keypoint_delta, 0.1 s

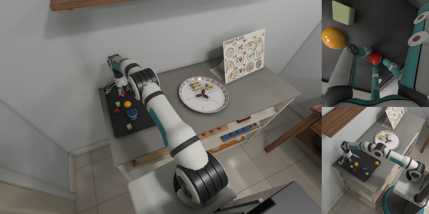R -260 775 734, 0 100 0, 9 0 100, 42, tips 0 -28 147, 113 -37 129, 17 23 147, -18 24 147, -108 -35 133. Base. Camera 1639, 0 79 61, 100 0 0

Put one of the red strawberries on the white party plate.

R500503500500500510499500492t500505500i499501500m497496500r503496500l495499495 B500500500
